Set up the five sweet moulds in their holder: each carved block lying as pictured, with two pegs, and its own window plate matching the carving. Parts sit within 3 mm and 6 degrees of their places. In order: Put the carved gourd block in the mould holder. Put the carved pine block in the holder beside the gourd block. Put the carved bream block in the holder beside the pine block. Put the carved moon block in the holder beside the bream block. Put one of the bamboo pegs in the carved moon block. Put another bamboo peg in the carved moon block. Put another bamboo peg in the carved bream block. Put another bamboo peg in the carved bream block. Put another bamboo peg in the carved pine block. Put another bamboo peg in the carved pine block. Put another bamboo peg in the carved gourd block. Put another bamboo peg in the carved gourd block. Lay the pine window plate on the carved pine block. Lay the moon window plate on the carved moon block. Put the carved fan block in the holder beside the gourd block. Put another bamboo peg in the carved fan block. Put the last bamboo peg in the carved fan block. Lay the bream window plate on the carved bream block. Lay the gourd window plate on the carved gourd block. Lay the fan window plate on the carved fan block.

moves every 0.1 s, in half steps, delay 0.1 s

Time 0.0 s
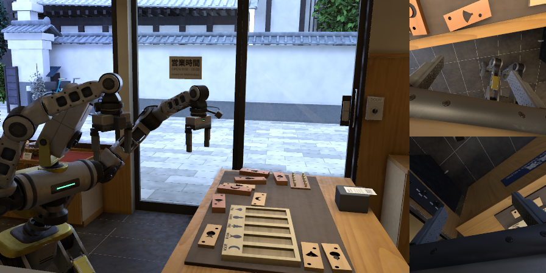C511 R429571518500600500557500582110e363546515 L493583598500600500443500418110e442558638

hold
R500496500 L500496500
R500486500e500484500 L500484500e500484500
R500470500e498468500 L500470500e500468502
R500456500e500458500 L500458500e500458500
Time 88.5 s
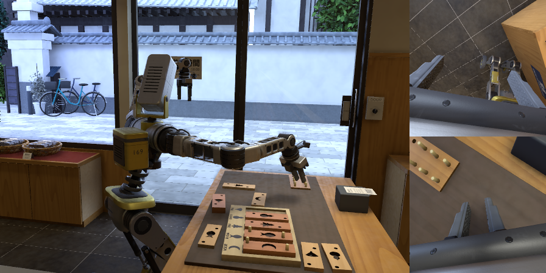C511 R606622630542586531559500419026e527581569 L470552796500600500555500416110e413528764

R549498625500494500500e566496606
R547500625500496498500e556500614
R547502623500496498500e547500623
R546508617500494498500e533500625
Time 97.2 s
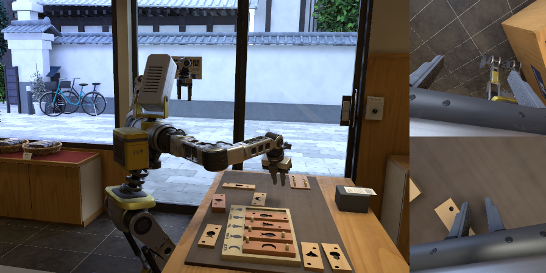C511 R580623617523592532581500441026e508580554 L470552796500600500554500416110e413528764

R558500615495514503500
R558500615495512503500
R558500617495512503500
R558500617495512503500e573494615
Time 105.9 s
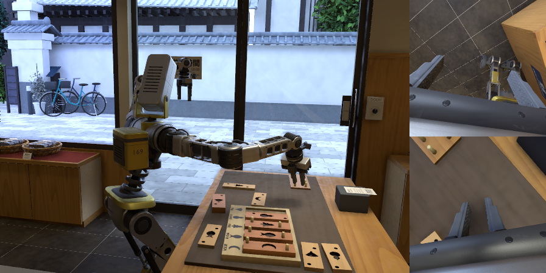C511 R602623621528590534577501436026e522580564 L470552796500600500555500416110e412528764

R555496624505492495500
R553500624505494495500
R553502624505494495500
R554504620505494495500
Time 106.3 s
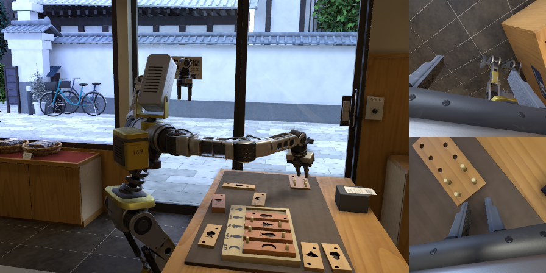C511 R612622644529588539580501440026e537579583 L470552796500600500555500416110e413528764

R545518600505494495500
R528540563
R514552529
R507548507502500498500
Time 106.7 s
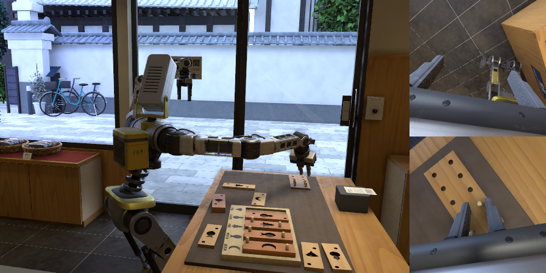C511 R622628666529586542582500443026e544582604 L470552796500600500555500416110e413528764

R502538500
R500528498
R500518498
hold
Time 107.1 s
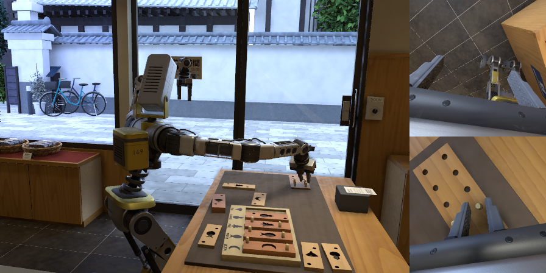C511 R622636667530585543582500443026e544586605 L470552796500600500555500416110e413528764

R500502500
hold
hold
R500500500500500500474
hold
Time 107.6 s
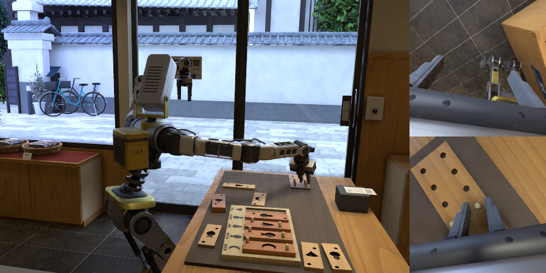C511 R622637667530585543582500443026e544586605 L470552796500600500555500416110e413528764

hold
hold
R500488500
R500470500
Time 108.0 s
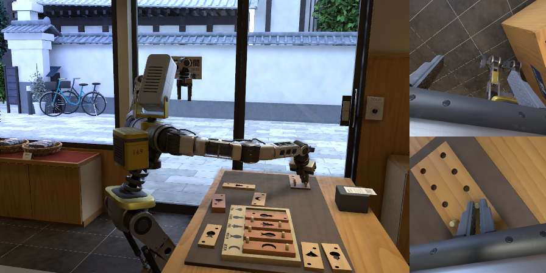C511 R622637667530585543582500443009e544586605 L470552796500600500555500416110e413528764

R495444491
R483422477500498500500
R466424450500496500500
R444454420500494502500e466480399
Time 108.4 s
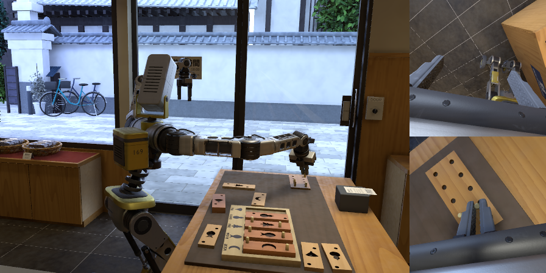C511 R620623663530585544583500444009e544582601 L470552796500600500555500416110e413528764

R429484399500492502500e448492380
R424498393500492502500e438500383
R422502392500492502500
R422502392500492502500
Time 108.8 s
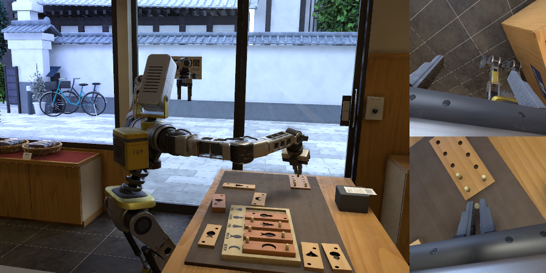C511 R605619642528585545585500448009e534579578 L470552796500600500554500416110e413528764

R422504392500492502500
R422502392500492502500
R422502392500492500500
R424502393500492500500e403506438
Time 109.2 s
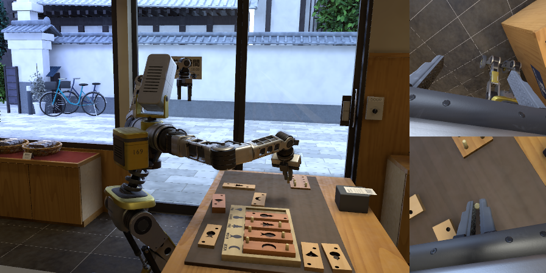C511 R588619619525585546588500452009e516580559 L470552796500600500555500416110e412528764

R424502393500492502500e405508450
R424502395500492502500e405510462
R424500395500490502500e405510471
R424500393500492502500e407510477
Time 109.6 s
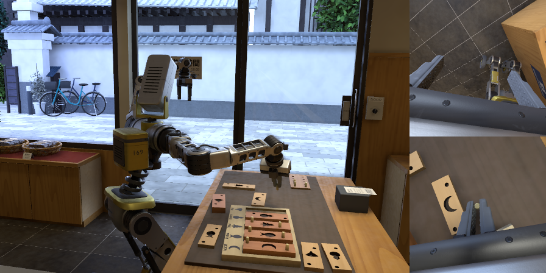C511 R572619597523585547590500457009e494582548 L470552796500600500554500416110e413528764

R424502393500492500500e411508484
R424502393500492500500e418512491 Le500500500
R425500397500492502500e430514497
R431504402500492502500
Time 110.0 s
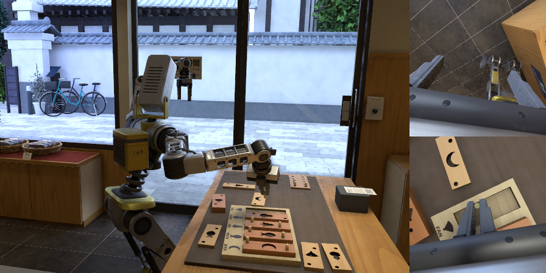C511 R555619574520585549593500463009e475584544 L470552796500600500554500416110e413528764

R448514423
R469522454500498500500
R487522480500498500500
R497512493
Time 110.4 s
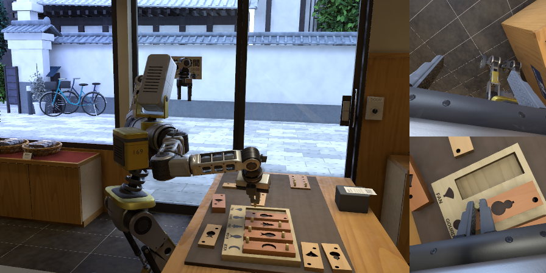C511 R545622560518585550594500466009e465585544 L470552796500600500555500416110e412528764

hold
hold
hold
R498508500
R498516500
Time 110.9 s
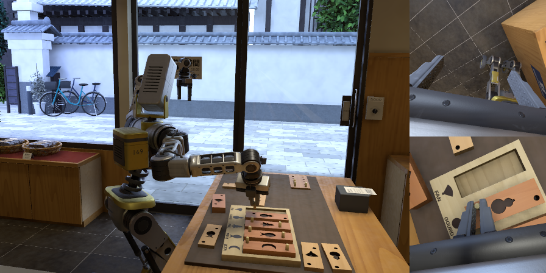C511 R545623560518585550594500466009e465586544 L470552796500600500555500416110e412528764

R498522500
R500524500
R500524500
R500522500
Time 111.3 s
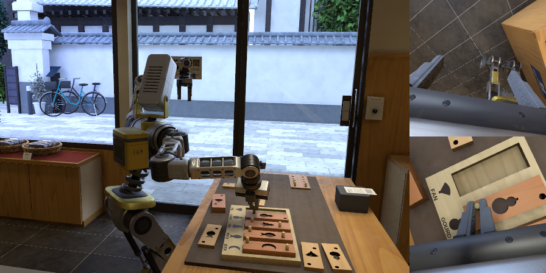C511 R545628560518585550594500466009e464587544 L470552796500600500555500416110e413528764

R500514500
R500506500
hold
hold
R500500500500500502511
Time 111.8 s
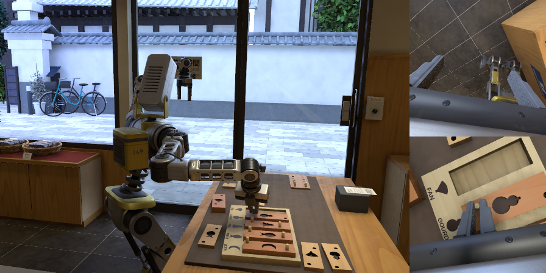C511 R545631560518585550594500466009e464587545 L470552796500600500554500416110e413528764

hold
hold
hold
R500488500
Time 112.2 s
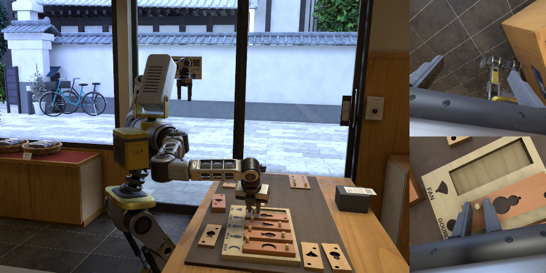C511 R545631560517585550594501466020e464587545 L470552796500600500555500416110e413528764

R500470500
R513460522498500500500e508494499
R535464558496500499500e533492497
R554478590494500501500e551492498
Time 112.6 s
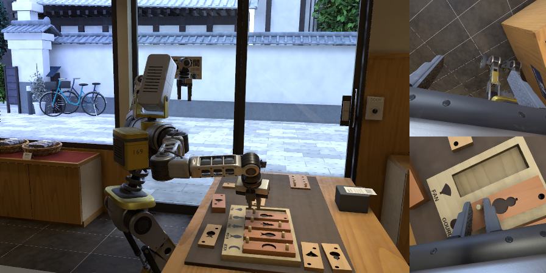C511 R546625561517585549594501466020e465586544 L470552796500600500554500416110e412528764

R562492607493500503500
R565498612493500503506
R565502612493500503500
R567500612494500501500e600494520
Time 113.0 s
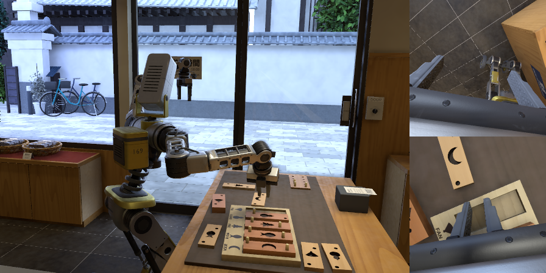C511 R558623582515588545594501466026e479583544 L469552796500600500555500416110e412527765

R567500612494500501500
R567498612494500501500
R565500612494500501500
R565500612494500501500
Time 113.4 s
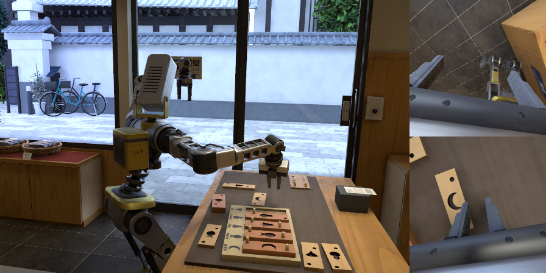C511 R573623607514590540594500467026e502581551 L470552796500600500554500416110e413528764

R565500612493502503500
R565500612493502503500
R565500612494500501500
R567500612494500501500e580490608
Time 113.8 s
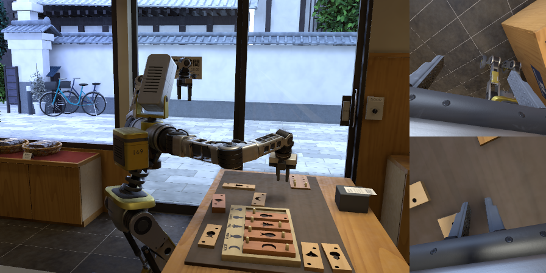C511 R587623631512593535594501466026e525580567 L470552796500600500554500416110e413528764

R567500612494500501500e570486617
R567500612492500501500
R565504610492500501500
R554518590
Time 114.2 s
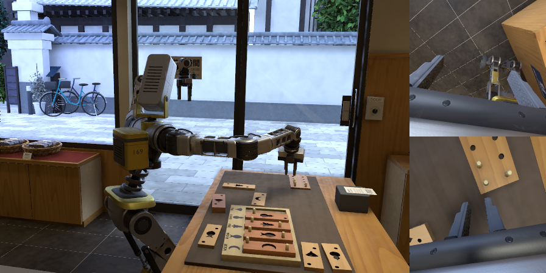C511 R601623655510595531594501466026e541579592 L469552796500600500555500416110e412528764

R534542554496500499500
R519552523
R509548508
R502538498
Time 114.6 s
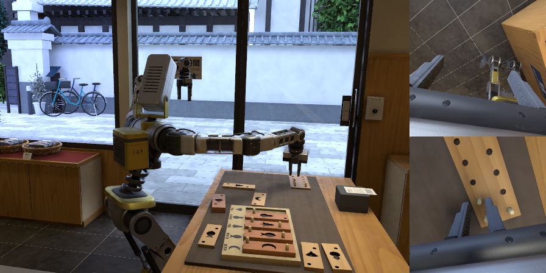C511 R609630669509596527594501466026e545581612 L470552796500600500554500416110e412528764

R500528498
R500520498
hold
hold
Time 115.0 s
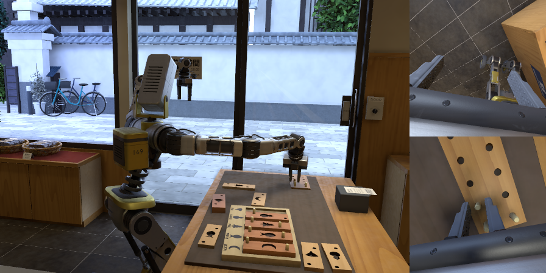C511 R610636669510596528594500466026e545583612 L470552796500600500554500416110e413528764

hold
hold
R500500500500500500474
hold
hold
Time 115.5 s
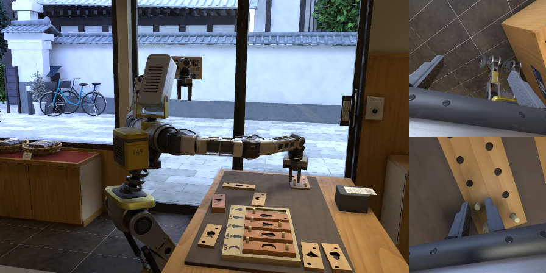C511 R610637669510596528594500466012e545584612 L470552796500600500555500416110e413528764

hold
R500496500
R500480500
R500460498
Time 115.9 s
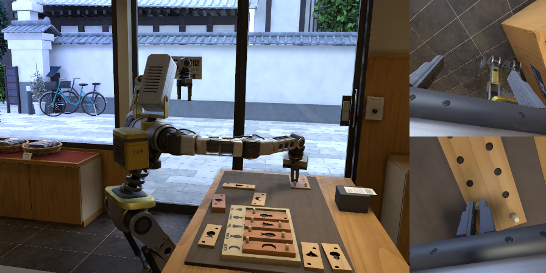C511 R610637669510596528594500466009e545583612 L470552796500600500555500416110e413528764

R496434485
R489420466
R479438432
R468468400
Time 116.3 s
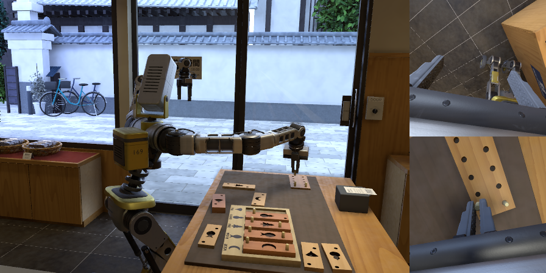C511 R608622664510596528594500466009e545578608 L470552796500600500555500416110e413528764

R464488383
R461498380
R461502380
R461502380
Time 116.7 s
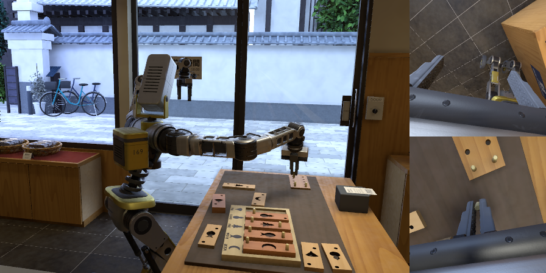C511 R600620639510596528594500466009e538578585 L470552796500600500554500416110e413528764

R463500381
R463500381
R463500381
R463500381
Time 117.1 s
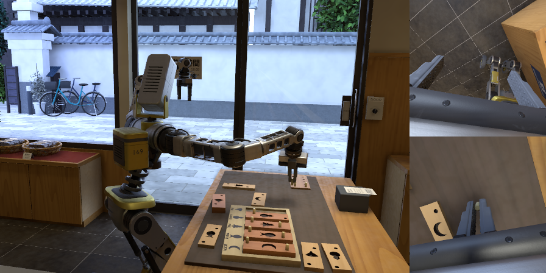C511 R592620613510596528594500466009e525579567 L470552796500600500555500416110e413528764

R463500381
R463500381
R463500381e443506462
R463500381e447508467
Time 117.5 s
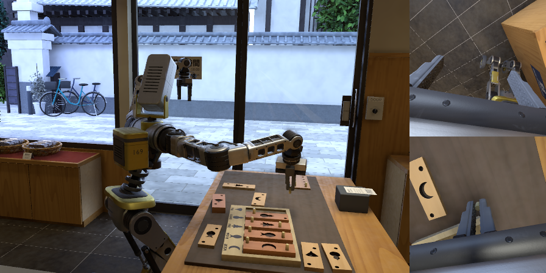C511 R583620587510596528594500466009e511580555 L470552796500600500555500416110e413528764

R462500382e454508474
R462500382e458506481
R465504389e467504489
R471508402e477502492
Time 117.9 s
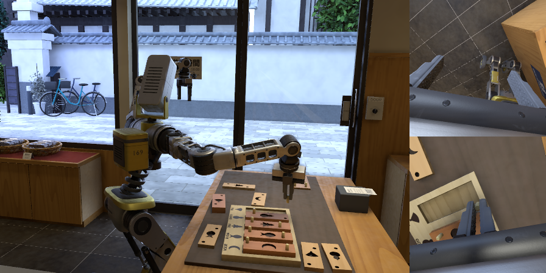C511 R575620562510595528594500466009e500582550 L470552796500600500554500416110e413529764

R480518434e485504495
R489524468
R496516489
hold
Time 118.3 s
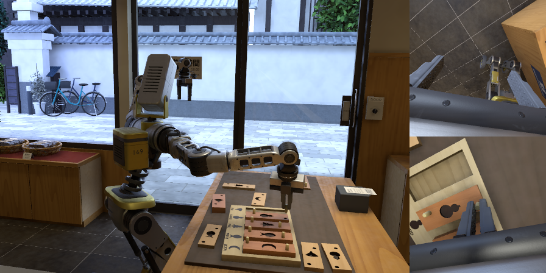C511 R571624550510596528594500466009e496582548 L470552796500600500555500416110e413528764

R500500500
hold
R500502500
R500508500
R498516498
R498522500
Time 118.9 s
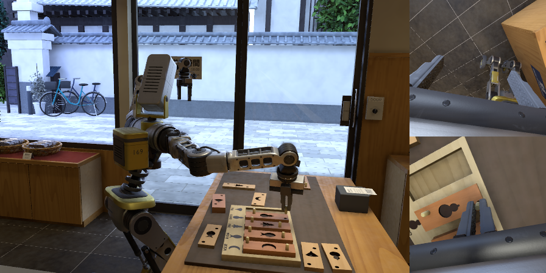C511 R571624549510596528594500466009e496583548 L470552796500600500555500416110e413528764

R500524500
R500524500
R500522500
R500514500
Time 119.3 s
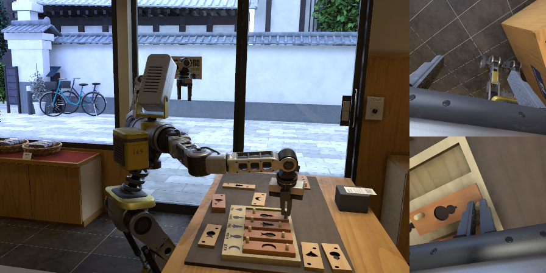C511 R571629549510596528594500466009e495583548 L470552796500600500555500416110e413528764

hold
hold
R500500500500500500511
hold
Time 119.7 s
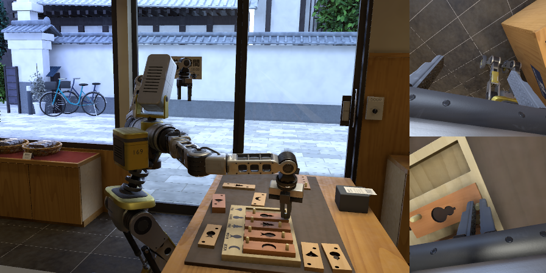C511 R571631549510596528594500466009e495583548 L470552796500600500555500416110e413528764

hold
hold
R500498500
R500480500
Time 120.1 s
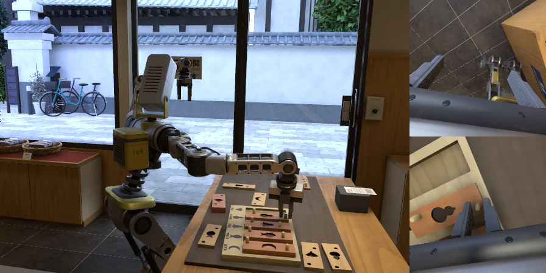C511 R571631549510596528594500466020e495583548 L470552796500600500555500416110e413528764

R499464508500502500500
R489462543496516501500
R479470580493530503500e465506490
R473482605493542505500
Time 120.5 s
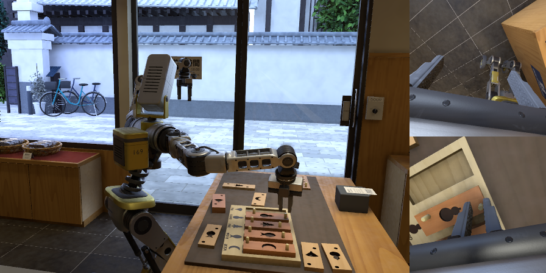C511 R570625553511596526592500462020e493582547 L470552796500600500555500416110e413528764

R469494617493546505540
R466502622493548507540
R466500624493548507524e514494504
R466500624495548507500e537498510
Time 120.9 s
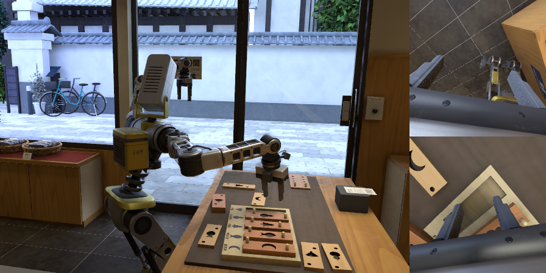C511 R565623574514597517578500438052e488582546 L470552796500600500555500416110e413528764

R466500622497550508500e554496517
R464502622496550510500e571494526
R464502624496548510500
R464502624496548510500
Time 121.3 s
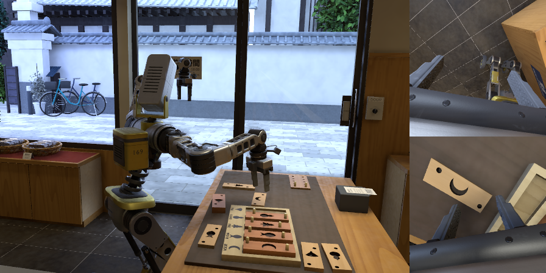C511 R556623604513599507547500412061e499581549 L470552796500600500554500416110e413528764

R464500624498550510500
R466500624500550510500
R464500622500548510500
R465500616500546510500e584494595
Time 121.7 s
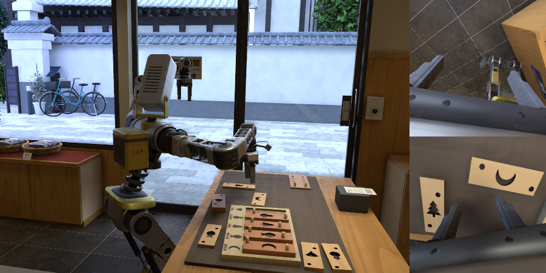C511 R549623630507600501513500401061e521580563 L470552796500600500555500416110e413528764

R469500606501542508500e568492592
R477500579501532506500e545494570
R485500552501520504500
R494500525502510502500
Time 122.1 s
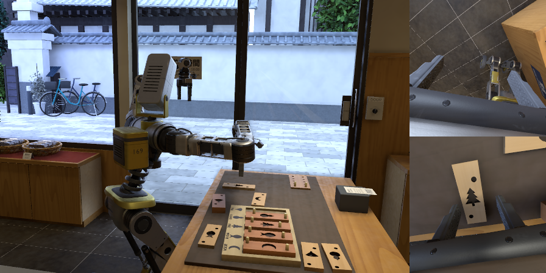C511 R542623652501600499484499401061e536579582 L469553796500600500555500416110e412528764

hold
hold
hold
hold
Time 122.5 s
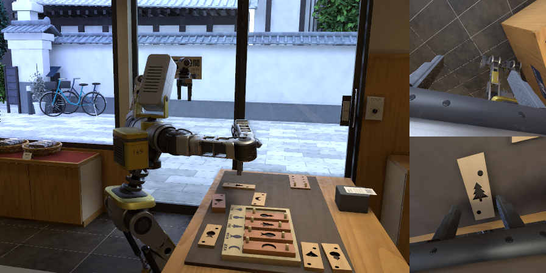C511 R541623656500600500480500402061e537579585 L470552796500600500554500416110e412528764

R498518500
R498540498
R498562498
R498572498
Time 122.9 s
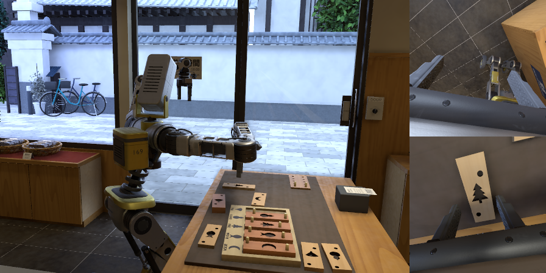C511 R541627656500600500480500402061e537580584 L470552796500600500555500416110e412528764

R498562500
R500542500502500500500
R500520500
hold
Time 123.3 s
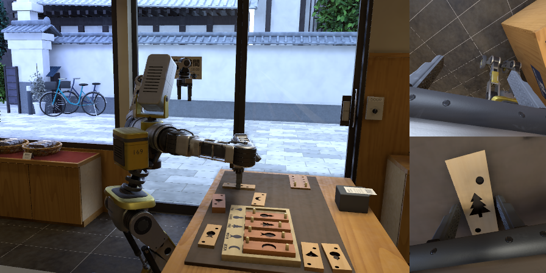C511 R541640655500600500480500402061e537585583 L470552796500600500555500416110e412528764

hold
R500500500500500500460
R500500500500500500460
R500500500500500500460
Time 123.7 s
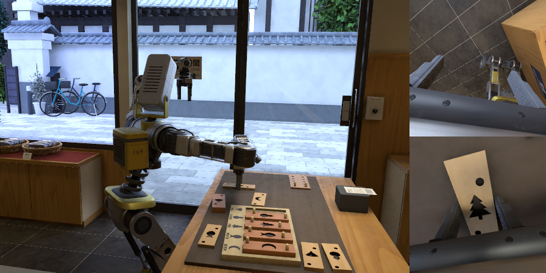C511 R541641655500600501480501402051e537585583 L470552796500600500555500416110e412528764

R500500500500500500490
R500496500500500500490
R500480500500500500490
R500458498
R501432482
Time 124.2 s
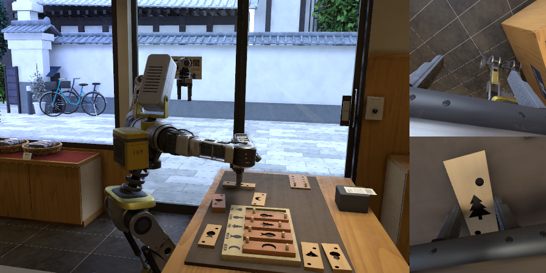C511 R541638655500600501480501402051e537584583 L470552796500600500555500416110e412528764

R505418458
R509438420
R512470388498498500500
R513492370
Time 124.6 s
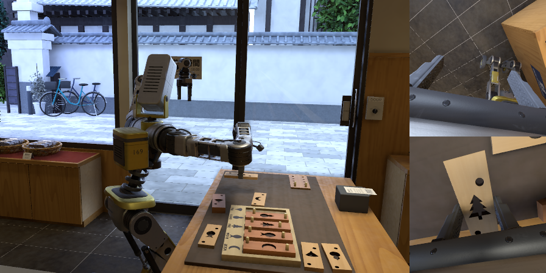C511 R542624643500600501480501402051e532580575 L470552796500600500555500416110e412528764

R513498368500498502500
R513500370
R515500371498498500500e399504437 Le502500500
R515500371e405508450
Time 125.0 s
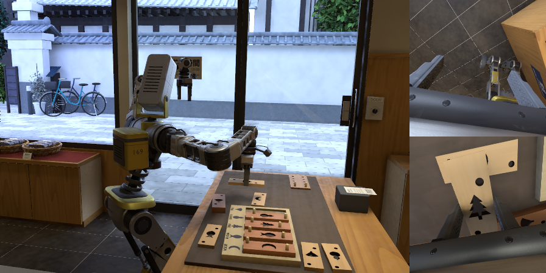C511 R545624615500600501481501402051e510580555 L470552796500600500555500416110e412528764

R513500370e413506464
R513500368e419504473
R513500370500498500500e432502481
R515500371e445500487
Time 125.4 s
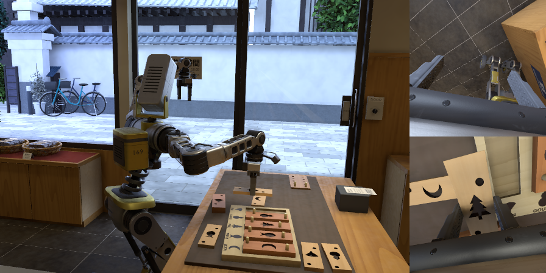C511 R548624586500600501482501402051e491581547 L470552796500600500555500416110e413528764

R515500371498498500500e459502493
R515500371498498500500e472502496
R514500373e484500497
R514500379498498500500e496498499
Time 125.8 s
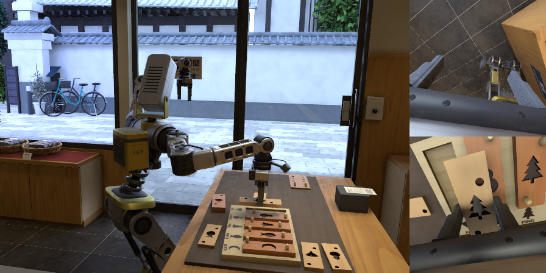C511 R551624558500600501483501401051e481581545 L470552796500600500555500416110e413528764

R512500390
R511498417498498500500
R509498447
R506498475
